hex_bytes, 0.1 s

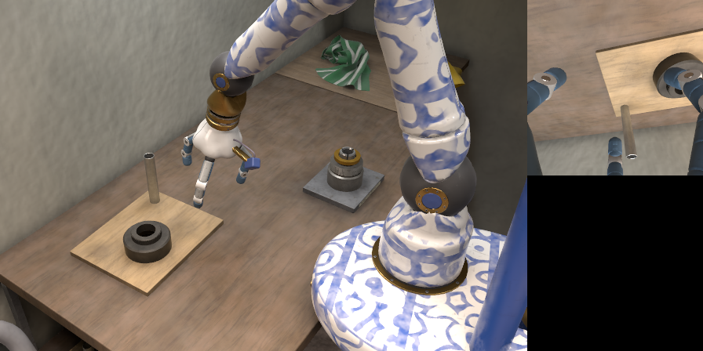R -101 686 905, -21 97 12, -94 -16 -29, 112, tips 0 -64 146, 55 32 147, -55 32 146. Base. Camera 817, 0 60 80, 100 -1 0

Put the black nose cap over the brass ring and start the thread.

82493087E82B8766B435A800800800800800800800800800800800800
